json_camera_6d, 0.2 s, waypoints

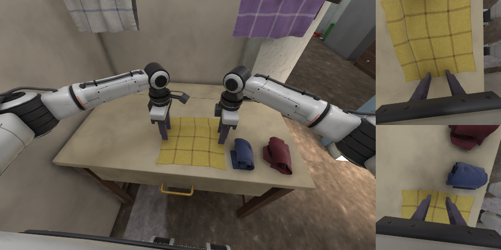R 138 45 588, 0 66 75, -11 74 -66, 48. L -92 30 603, 0 67 75, -11 74 -66, 48. Base. Head 6 49. Camera 1287, 0 -66 -75
{"right": {"position": [0.138, 0.045, 0.588], "rotation": [0.994, 0.082, -0.075, -0.111, 0.743, -0.660], "gripper": 0.048}, "left": {"position": [-0.092, 0.030, 0.603], "rotation": [0.994, 0.082, -0.068, -0.106, 0.742, -0.662], "gripper": 0.048}, "base": [0.000, 0.000, 0.000], "head": [0.099, 0.850]}

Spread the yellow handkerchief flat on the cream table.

{"right": {"position": [0.140, 0.052, 0.598], "rotation": [0.994, 0.083, -0.074, -0.111, 0.749, -0.654], "gripper": 0.048}, "left": {"position": [-0.092, 0.037, 0.612], "rotation": [0.994, 0.083, -0.067, -0.107, 0.747, -0.656], "gripper": 0.048}, "base": [0.000, 0.000, 0.000], "head": [0.099, 0.849]}
